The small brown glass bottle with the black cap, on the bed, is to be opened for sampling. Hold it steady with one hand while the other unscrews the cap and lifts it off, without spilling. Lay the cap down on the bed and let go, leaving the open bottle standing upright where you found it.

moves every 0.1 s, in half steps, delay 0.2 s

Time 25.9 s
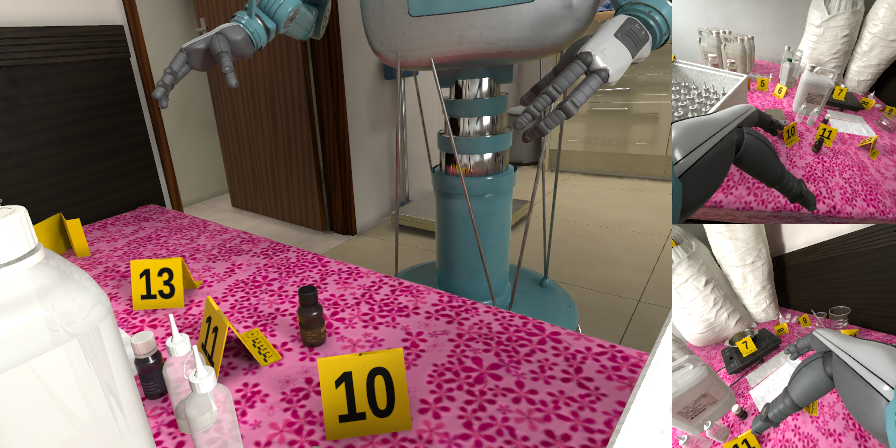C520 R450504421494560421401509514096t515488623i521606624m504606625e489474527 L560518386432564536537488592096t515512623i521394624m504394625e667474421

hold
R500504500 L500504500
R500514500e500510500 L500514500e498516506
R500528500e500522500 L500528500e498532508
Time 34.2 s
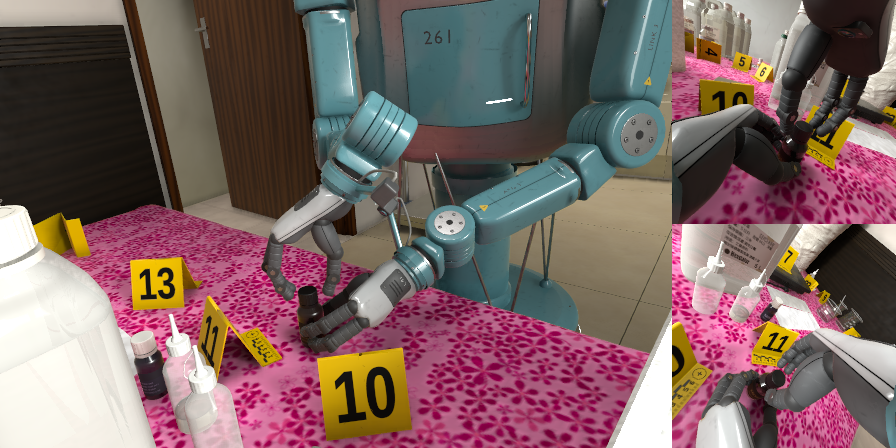C520 R488568378500600500400500506037t515521624i521573625m504573625e501534448 L489581377415550519522500597027t515473624i521431625m504431625e600533410

hold
hold
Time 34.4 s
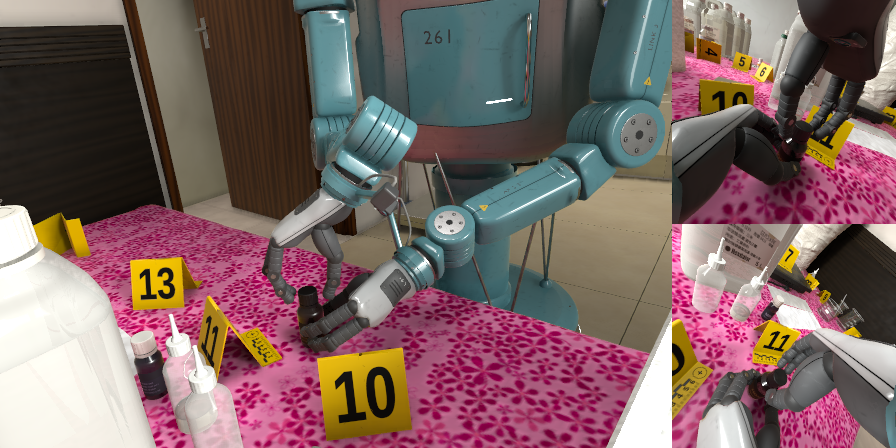C520 R488569378500600500400500506037t515521624i521573625m504573625e500534448 L489581378415550519522500597027t515473624i521431625m504431625e600533410

hold
R501498498t500502500i500498500m500498500
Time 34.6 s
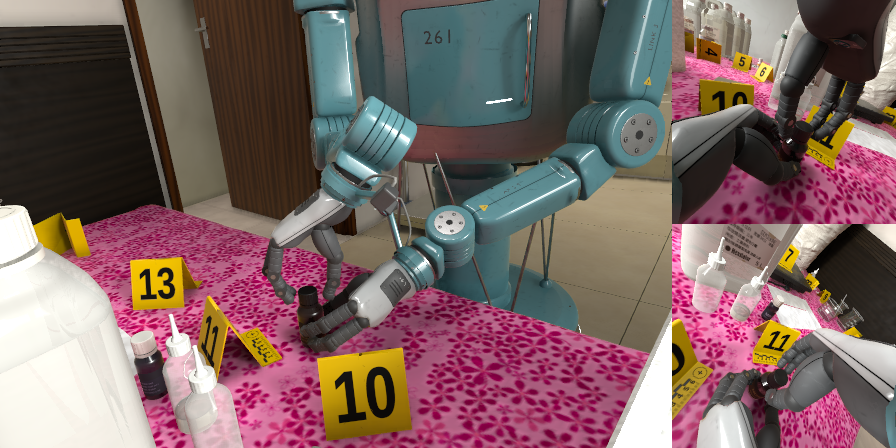C520 R488569378500600500400500506037t515521624i521573625m504573625e500534448 L489581378415550519522500597027t515473624i522432625m504431625e600533410

Rt500508500i500492500m500492500
R501498498t500511500i500489500m500489500
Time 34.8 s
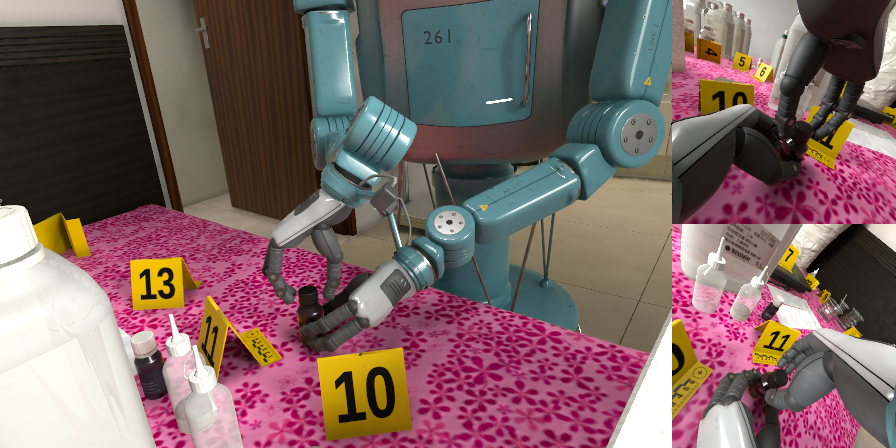C520 R488569378500600500400500506036t515521624i521572625m504572625e500534448 L489581378415550519522500597027t515473624i522432625m504431625e600533410

Rt500511500i500489500m500489500
R500498500t500502500i500498500m500499500
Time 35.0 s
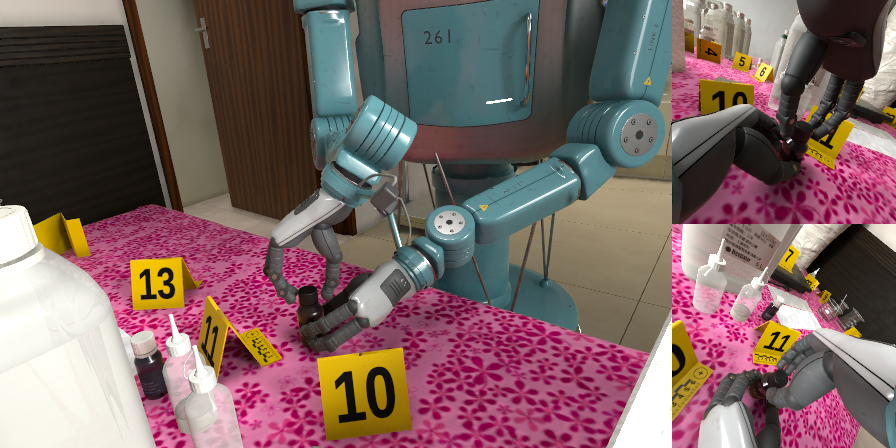C520 R488569378500600500400500506024t515527624i521566625m504566625e500534447 L489581378415550519522500597027t515473624i522432625m504431625e600533410

Rt501511496i500494497m500499498
R500500500t502522492i499487495m500496497
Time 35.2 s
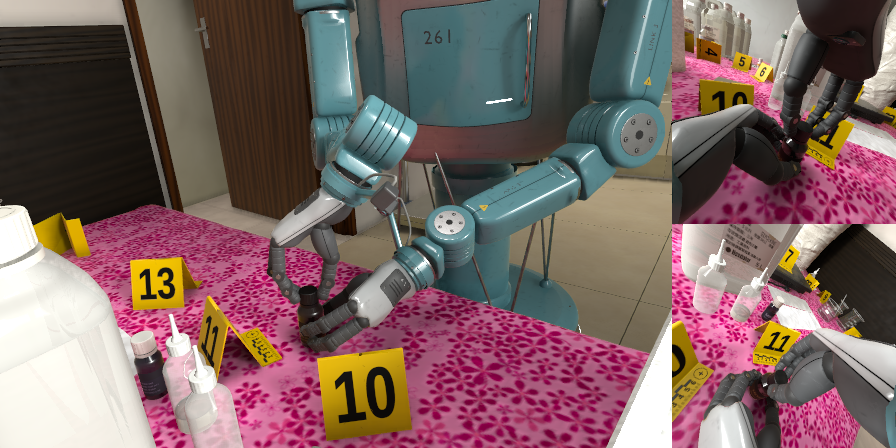C520 R488568378500600500400500506020t515529625i521564626m504563626e500534447 L489581378415550519522500597027t515473624i522432625m504431625e600533410

Rt503526490i499484494m500493497
Rt502520493i499486495
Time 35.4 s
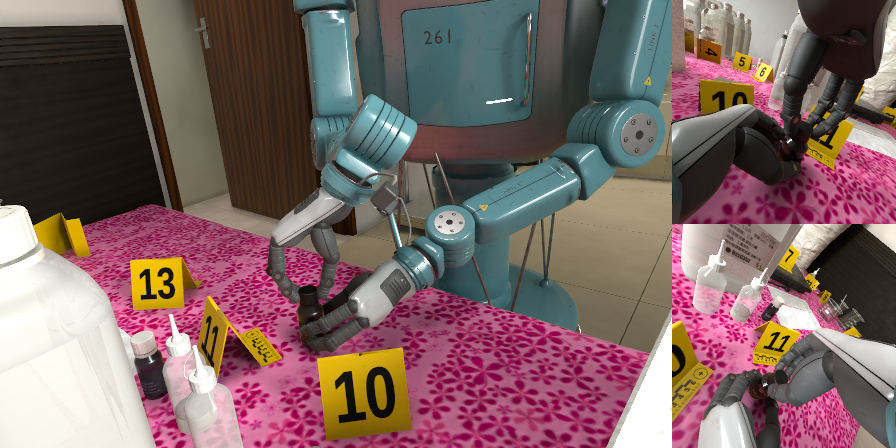C520 R488569378500600500400500506018t515531624i521564625m504564625e500534447 L489581378415550519522500597027t515473624i522432625m504431625e600533410

R500500500500498500500t501515495i499487496
R500498500500484500500
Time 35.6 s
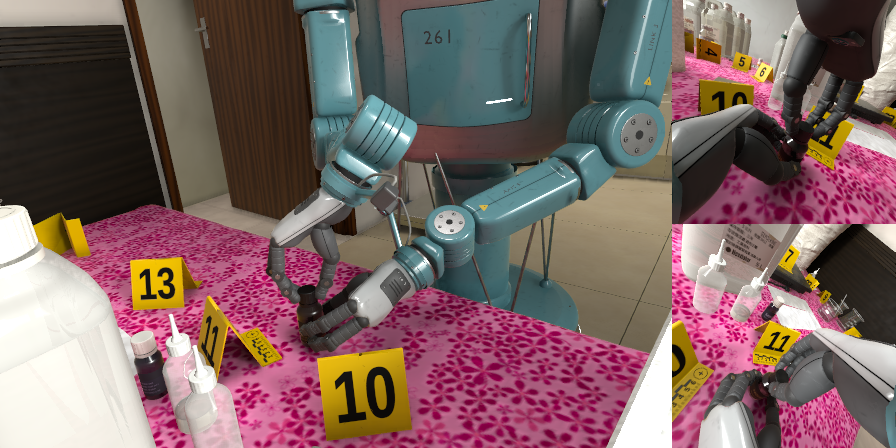C520 R488569378500600500400500506017t515532623i521564625m504564625e500534447 L489581378415550519522500597027t515473624i522432625m504431625e600533410

R500498500500468500500t501516495
R500498500500448500500m501494498
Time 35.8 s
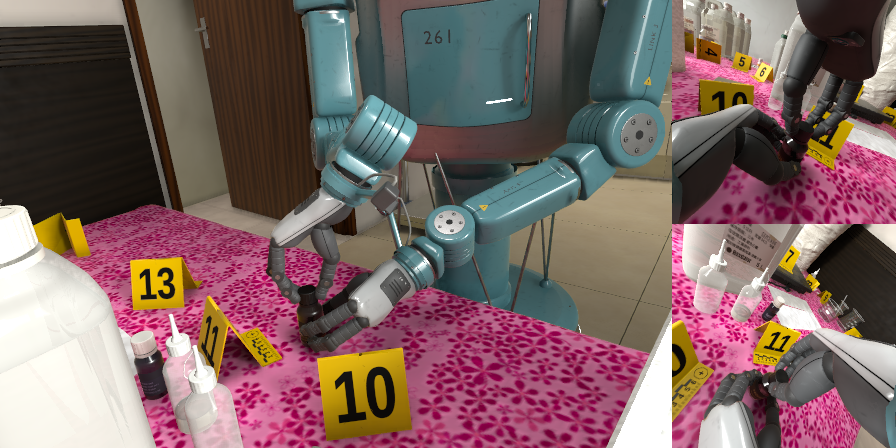C520 R488569378500600500400500501017t516531624i521563625m504563624e500534448 L489581378415550519522500597027t515474624i522432625m504432625e600533410

R500500500500430500500
R500500500500410500500t499520493i499486495m501494498e411494559 L499500502
